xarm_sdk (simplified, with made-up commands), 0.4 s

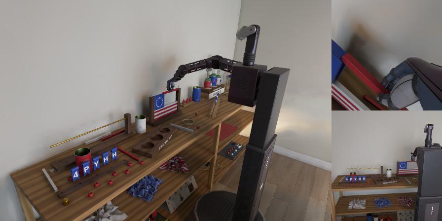R 647 -56 227, -1 3 -100, 100 7 0, 8, tips 13 29 104, 18 49 105, 4 49 105, -10 47 102, -24 46 92. Base. Camera -348 1244 701, 58 -73 -37, -77 -63 3
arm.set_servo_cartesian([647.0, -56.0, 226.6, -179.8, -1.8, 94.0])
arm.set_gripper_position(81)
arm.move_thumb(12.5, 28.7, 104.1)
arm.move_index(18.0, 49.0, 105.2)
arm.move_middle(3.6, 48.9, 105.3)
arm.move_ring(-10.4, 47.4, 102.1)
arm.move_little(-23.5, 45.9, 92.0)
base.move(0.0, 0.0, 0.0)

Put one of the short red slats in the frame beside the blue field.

arm.set_servo_cartesian([648.2, -57.1, 205.3, -179.6, -1.4, 94.0])
arm.set_gripper_position(0)
arm.move_thumb(13.3, 40.8, 100.0)
arm.move_index(17.4, 41.1, 102.3)
arm.move_middle(3.8, 45.9, 104.3)
arm.move_ring(-10.1, 44.5, 101.0)
arm.move_little(-23.6, 46.5, 92.0)
base.move(-0.1, 0.0, 0.0)
